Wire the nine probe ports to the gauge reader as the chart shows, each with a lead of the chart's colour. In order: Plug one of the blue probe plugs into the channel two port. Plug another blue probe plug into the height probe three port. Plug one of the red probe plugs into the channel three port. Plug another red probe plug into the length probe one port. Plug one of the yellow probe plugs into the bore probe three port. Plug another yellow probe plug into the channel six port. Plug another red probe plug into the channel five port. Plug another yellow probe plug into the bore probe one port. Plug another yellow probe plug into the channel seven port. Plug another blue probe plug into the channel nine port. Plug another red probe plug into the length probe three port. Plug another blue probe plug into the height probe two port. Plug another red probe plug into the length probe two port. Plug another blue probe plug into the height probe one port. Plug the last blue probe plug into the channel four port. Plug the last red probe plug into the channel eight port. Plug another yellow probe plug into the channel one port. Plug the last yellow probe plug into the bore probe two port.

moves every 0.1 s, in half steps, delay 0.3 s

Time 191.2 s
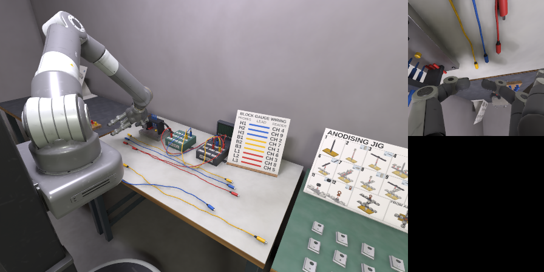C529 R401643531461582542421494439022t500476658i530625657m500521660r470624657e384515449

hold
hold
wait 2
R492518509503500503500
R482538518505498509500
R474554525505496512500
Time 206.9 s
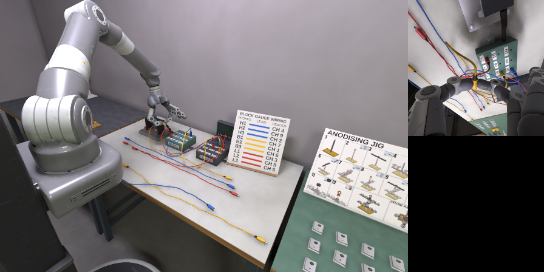C529 R449627508522596484582490556006t500482658i530616664m500511660r470616663e403502446

R454514431
R456520433
R456526433
R458532436
R462540440
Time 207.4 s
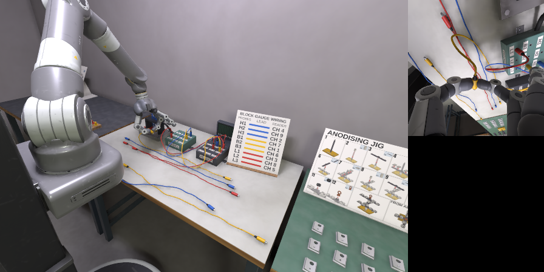C529 R437630491523596484582490556006t500482658i530616664m500511660r470616663e396494439

R471548454
R480554470498500501500
R490548485
R498536494
R500518497
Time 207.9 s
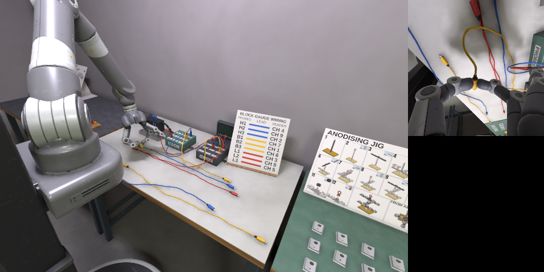C529 R427641476522596484582490556006t500482658i530616664m500511660r470616663e389493436

R500506500
R500500500
hold
hold
R500504500
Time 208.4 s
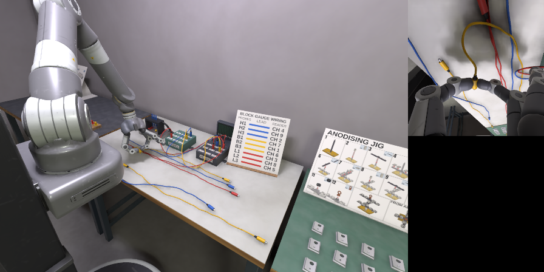C529 R426648475522596483582491556006t500482658i530616664m500511660r470616663e389498440

R500510500
R500512500
R500510500
R500510500
R502512499
R502512499
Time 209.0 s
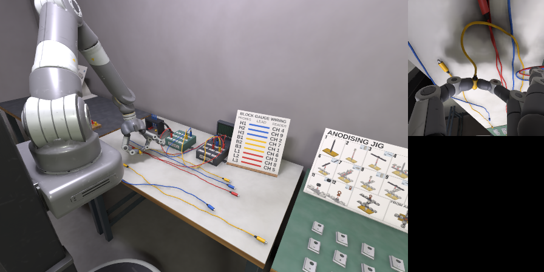C529 R426650475522596483582491556006t500482658i530616664m500511660r470616663e389499441

R500510500
R500510500
R500510500
R500510500
R500512500
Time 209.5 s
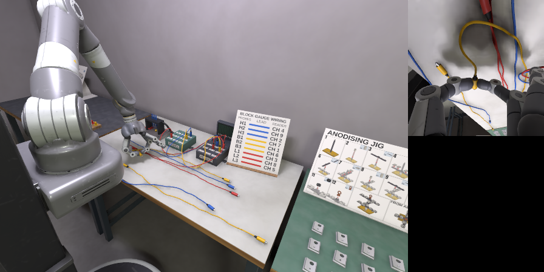C529 R426653475522596483582491556006t500482658i530616664m500511660r470616663e389501443

R500512500
R500510500
R500510500
R500512500
R500512500
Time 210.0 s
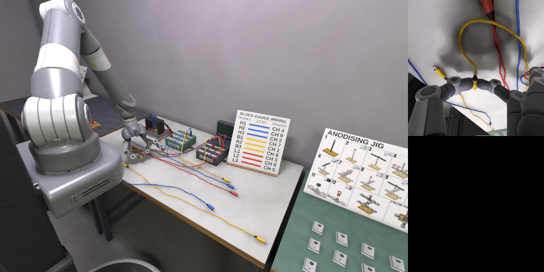C529 R426656475522596483582491556006t500482658i530616664m500511660r470616663e389504444

R502510499
R502510499
R500510500
R500512500
R500512500
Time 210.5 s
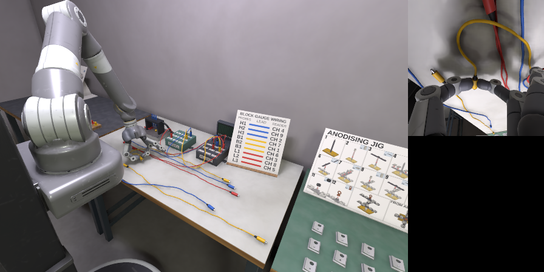C529 R426659475522596483582491556006t500482658i530616664m500511660r470616663e389506445

R500510500
R500508500
R500506500
hold
hold
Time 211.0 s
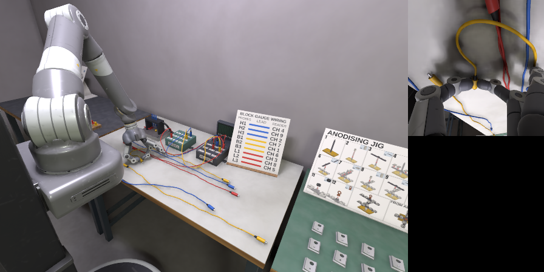C529 R426662475522596483582491556006t500482658i530616664m500511660r470616663e389508447

hold
Rr500501500
Rt500500499i500503498m500500498r500502499
Rt500496500i500507495m500506500r500505497
Rt500494500i500508493m500509500r500507495
Rm500509501r500506495
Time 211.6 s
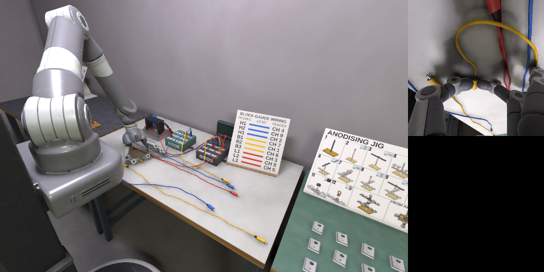C529 R426663475522596483582491556006t500482658i530616664m500511660r470616663e389509447

hold
Ri500504496m500502500
Rr500504497
hold
Rr500503497
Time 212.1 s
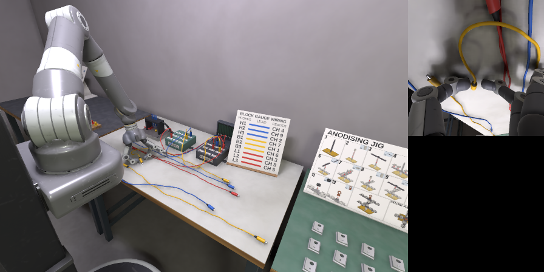C529 R426663475522596483582491556021t500477658i530622660m500521660r470623659e389509447

Ri500504496
hold
R502494499
R502478499i500503497
R500460500503500503500
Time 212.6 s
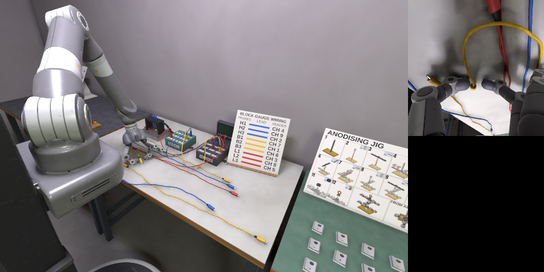C529 R426663475522596483582491556022t500476658i530622659m500521660r470625656e389509447

R502452499509498508500
R503454497516498515500i500503497
R502464496520498520500
R503474497520500520500
R503480497516500515500i500503497
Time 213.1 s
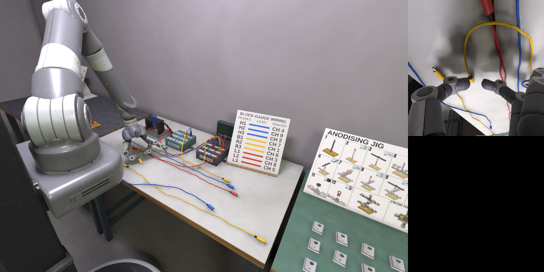C529 R426654475518598488582492556022t500476658i530621660m500521660r470625656e395497441

R502482499511500509500
R500490500505500506500
Ri500503497
R500500500500500500500
R500500500i500503497
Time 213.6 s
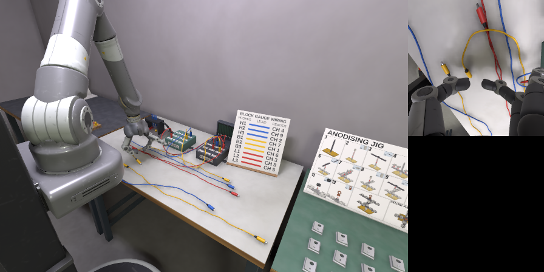C529 R427648475505600503583494556022t500476658i530620661m500521660r470625656e411488436

Ri500506494
hold
hold
hold
hold
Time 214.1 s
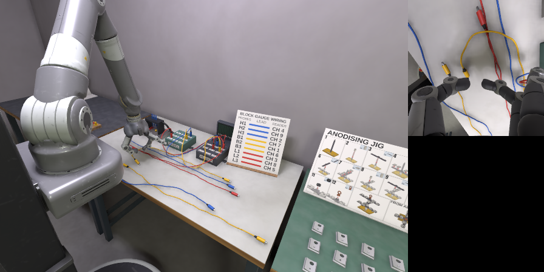C529 R427648475504600503583495556022t500476658i530618663m500521660r470625656e411488436

Ri500506495
hold
hold
hold
hold
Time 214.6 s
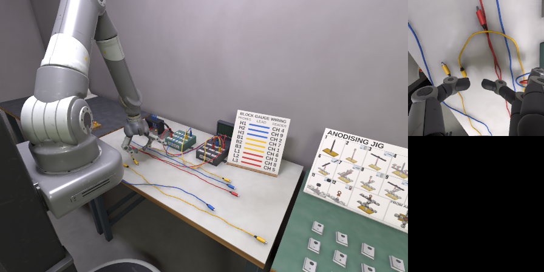C529 R427648475504600503583495556022t500476658i530620661m500521660r470625656e411488436

hold
hold
hold
hold
hold
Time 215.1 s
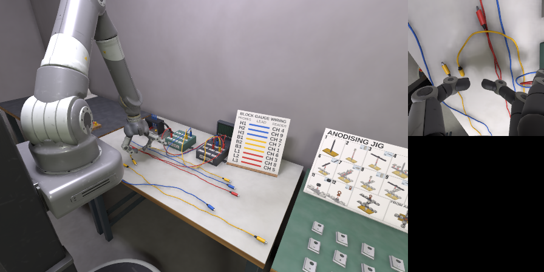C529 R427648475504600503583495556022t500476658i530625657m500521660r470625656e411488436

hold
hold
hold
hold
hold
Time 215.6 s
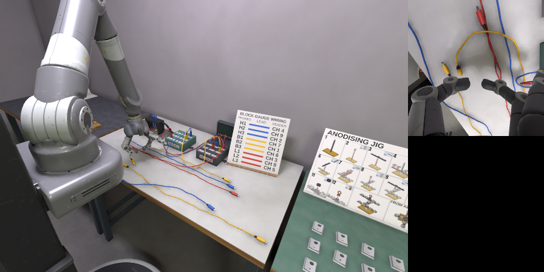C529 R427648475504600503583495556022t500476658i530625657m500521660r470625656e411488436

hold
hold
hold
hold
hold
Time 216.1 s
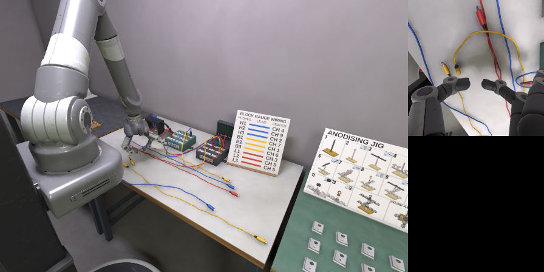C529 R427648475504600503583495556022t500476658i530625657m500521660r470625656e411488436

hold
hold
hold
hold
hold
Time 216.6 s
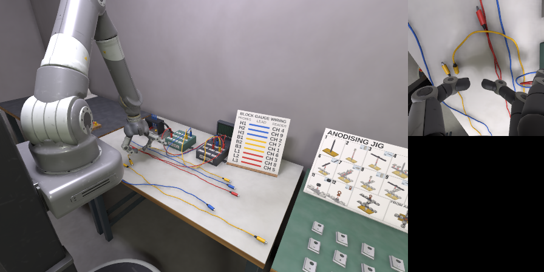C529 R427648475504600503583495556022t500476658i530625657m500521660r470625656e411488436

hold
hold
hold
hold
hold
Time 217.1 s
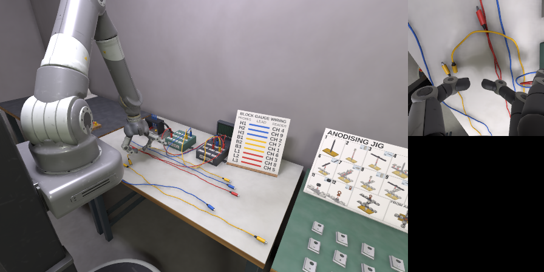C529 R427648475504600503583495556022t500476658i530625657m500521660r470625656e411488436

hold
hold
hold
hold
hold
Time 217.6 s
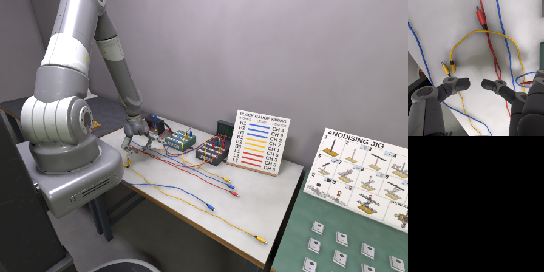C529 R427648475504600503583495556022t500476658i530625657m500521660r470625656e411488436

hold
hold
hold
hold
hold
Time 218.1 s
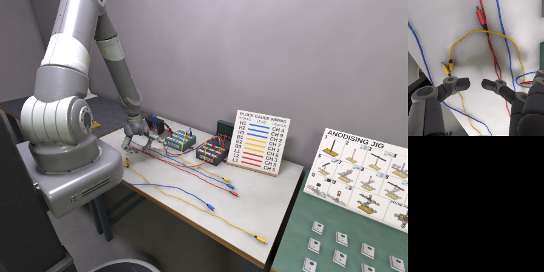C529 R427648475504600503583495556022t500476658i530625657m500521660r470625656e411488436

hold
hold
hold
hold
hold
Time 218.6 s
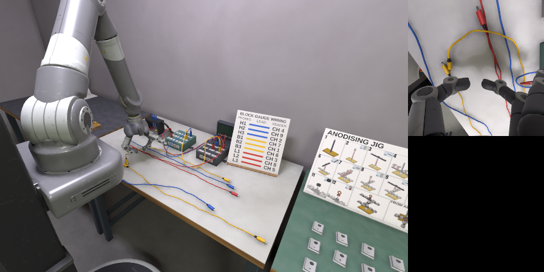C529 R427648475504600503583495556022t500476658i530625657m500521660r470625656e411488436

R497498500
R489484499495502497500
R476472500485508492500
R446480501475514487500e407516498
R422496498467518480500e397540512
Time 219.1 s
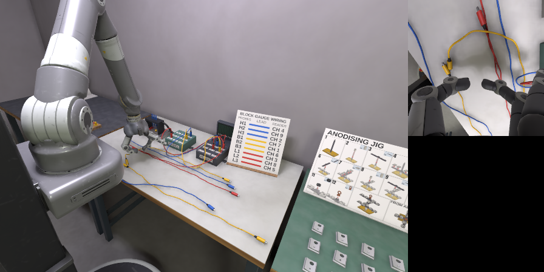C529 R426648474505600502583495556022t500476658i530625657m500521660r470625656e411488436

R428514490466518479500e409558523
R448526482469514482500
R478532477481508490500
R500528479493504498500
R508516485
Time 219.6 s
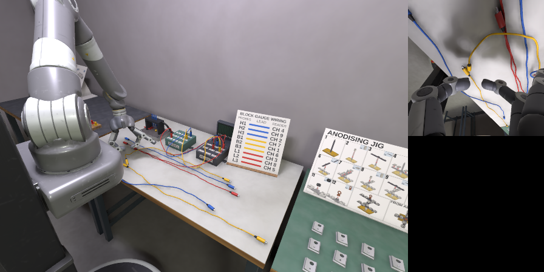C529 R410647472518595473590495544022t500476658i530625657m500521660r470625656e386498439

hold
hold
hold
hold
hold
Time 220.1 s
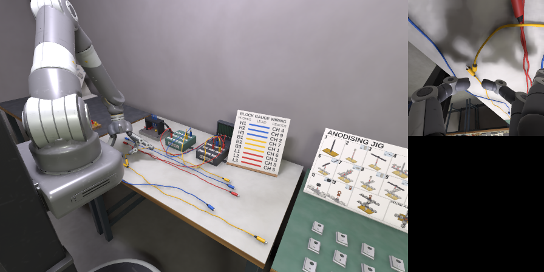C529 R410651469519594470590496543022t500476658i530625657m500521660r470625656e385501441

hold
R497514508499500498500
R492528515499502498500
R493536514
R498534504
R502526499
R502518499
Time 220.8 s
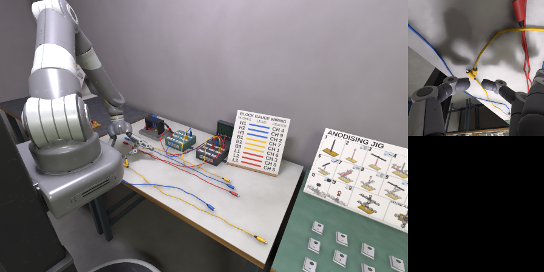C529 R409655471519593469591496542022t500476658i530625657m500521660r470625656e384506444

R500510500
hold
hold
Rt500504500m500496500
Rt500505500m500495500
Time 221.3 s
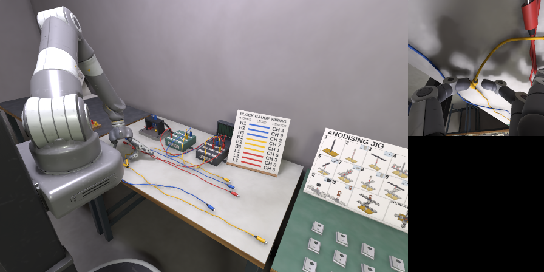C529 R409660471519593469591496542022t500476658i530625657m500521660r470625656e383510446

Rm500495500
Rt500504500m500495500
Rt500503500m500495500
Rt500503500m500495500
Rt500504500m500495500
Rt500499500m500499500
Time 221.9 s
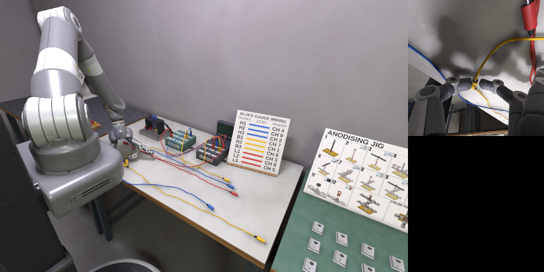C529 R409660471519593469591496542012t500481658i530625657m500516660r470625656e383509446

Rt500502498i500499501m500496497r500497503
Ri500497503m500495497r500494505
Rt500504498i500496503m500495497r500494505
Ri500496503m500494497r500495504
R501494502t500505498i500496503m500493497r500495504
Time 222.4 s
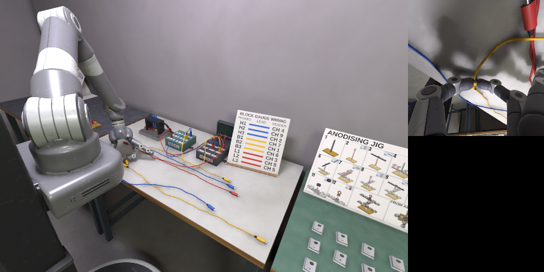C529 R409660471519593469591496542006t500483658i530624657m500511660r470624658e383509446

R498478504i500493505m500492496r500494504
R498460510503498500500t500506497i500493506r500494504
R504440520508490503500i500494505m500490495r500496503
R515424532514482507500t500507496i500496503r500497502
R533420548520472512500i500501499m500489494r500497502
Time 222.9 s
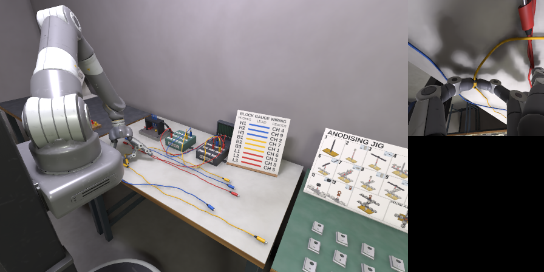C529 R409658472519593469591496542005t500483658i530618663m500511660r470616664e383508445

R551424559524464516500t500508496i500501499m500488493r500496502
R563434564527462519500i500499501m500487493r500497502
R569446565525462520500t500509495i500496502m500486492r500497502e584456478
R569460562521464521500e576476487
R565470560520466523500t500510494i500498501m500485491r500497502e580488495
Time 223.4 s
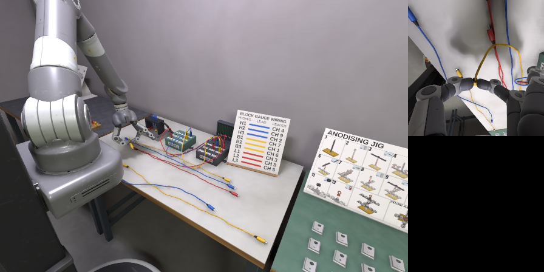C529 R415639483515598488580495559005t500483658i530613666m500511660r470609668e394490435

R564474556520468523500i500495503r500497502e584496499
R564478553517468523500t500511494i500494504m500484490r500496502e583506505
R563482552515468524500e586518511
R562486555515468527500t500512493i500496502m500482489r500497502e598528513
R568488558513466528500i500497501r500497502
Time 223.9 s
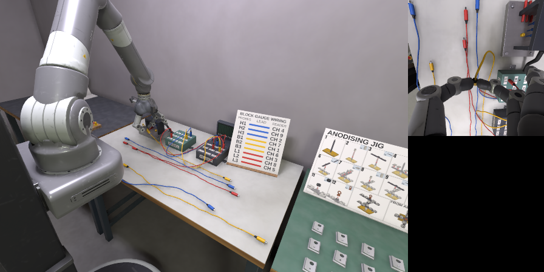C529 R435627501493599512554494584005t500483658i530607670m500511660r470605671e421484432

R572492560513464531500i500497501m500481488r500497502
R568498555510466531500t500513492i500496502m500480487r500496502
R560502549508468530500
R552504545506470529500i500496502m500479486r500497501
R545510538505472525500r500497501
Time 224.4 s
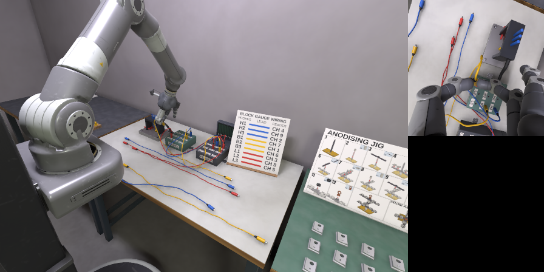C529 R451623515467593517529493596005t500483658i530601673m500511661r470601674e443494436

R533518527503476521500
R517524514500486516500i500498501r500498501
R507526505501494507500
R498516501501496504500
hold
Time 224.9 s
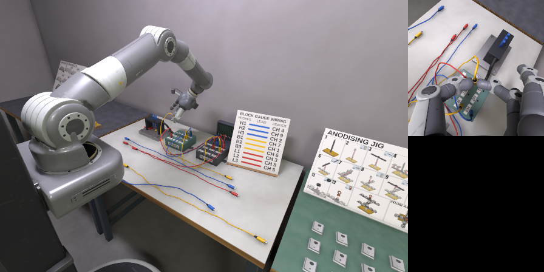C529 R464625526442581508502492600005t500483659i530597675m500511661r470596676e464522444

R500502500500502500500
hold
hold
hold
hold
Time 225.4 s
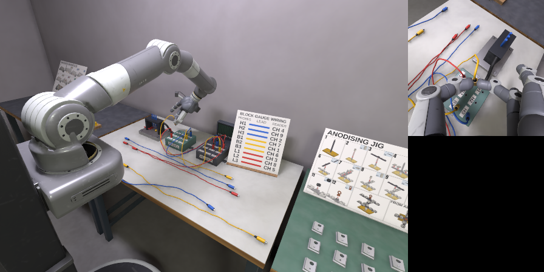C529 R465628527439579507500492600005t500483659i530595676m500511661r470595676e466529445

R500506503493498498500
R500514506486498496500
R497526508485500495500
R498530504488500495500
R498536501
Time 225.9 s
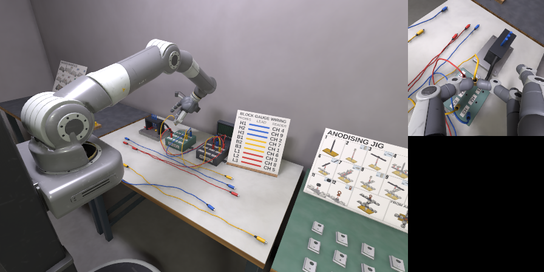C529 R465629527439579505499493600005t500483659i530595676m500511661r470595676e465531446

R503542500
R502538499
R500530500
R500520500
R500512500
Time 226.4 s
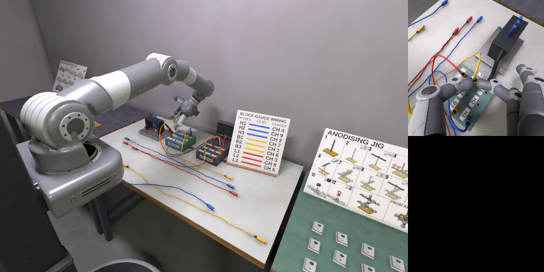C529 R465638528442581497499502600005t500483659i530595676m500511661r470595676e463542450

R500508500
R502506499
R502504499
R502504499
R503506500
